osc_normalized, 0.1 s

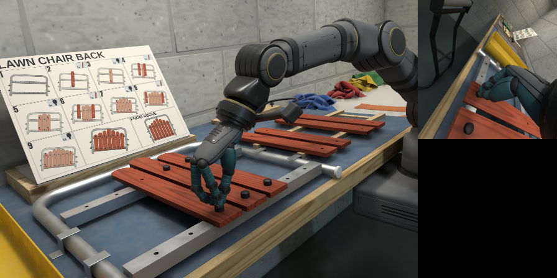R 183 614 62, 1 0 -100, 20 98 1, 0, tips 13 33 105, 20 41 105, 6 45 105. Base. Camera -168 924 289, 73 -63 -27, -67 -73 -10

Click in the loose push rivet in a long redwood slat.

[-0.001, -0.001, -0.014, 0.000, 0.000, 0.000, 1.00, 0.002, 0.013, -0.004, 0.000, 0.000, 0.000, 0.000, -0.007, 0.000, 0.000, 0.000, 0.000]
